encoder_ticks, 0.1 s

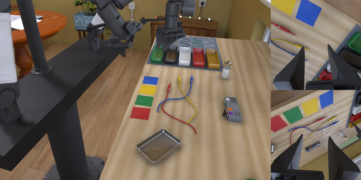R joints 47 10 97 40 94 63, 338 39 212, 43 36 -83, 19 86 47, 53. L joints 3 30 77 72 88 41, 431 248 151, 1 -3 -100, -62 78 -3, 49. Camera 604 -698 541, -25 80 -55, 95 30 1
2585,2160,3149,2499,3120,2770,53,2078,2385,2930,2867,3051,2518,49

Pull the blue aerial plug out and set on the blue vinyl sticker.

2582,2143,3249,2276,3141,2841,48,2053,2478,2824,2867,3041,2665,43
